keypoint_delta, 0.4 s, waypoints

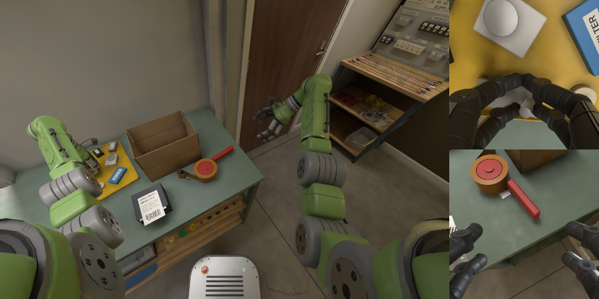R 153 508 507, -64 77 -3, -5 0 100, 85, tips 19 -50 147, 18 50 146, -18 50 146, -18 -50 146. L -609 656 401, 0 100 0, 69 0 -73, 0, tips 18 3 147, 18 -9 146, -18 -10 147, -18 17 147. Base. Head 0 52. Camera 1568, 0 79 61, 100 0 0

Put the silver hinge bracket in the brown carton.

R500500500501500495501500504t500500500i500500500m500500500r500500500 L537409501492500511493498512t500496498i500505498m500506497r500495498 B500500500 E499500
